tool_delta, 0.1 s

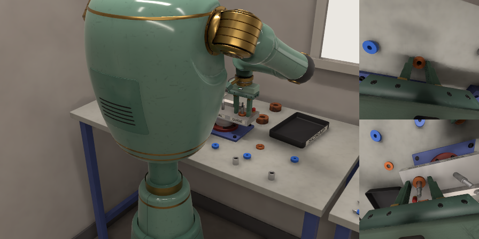R 225 691 1390, 0 100 0, -80 0 60, 42. L 37 782 1379, 0 100 0, -79 0 61, 30. Base. Camera 798, -1 46 89, 100 3 0

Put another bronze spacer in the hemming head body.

R501497473500500503500 L491502476500500500470 B500500500
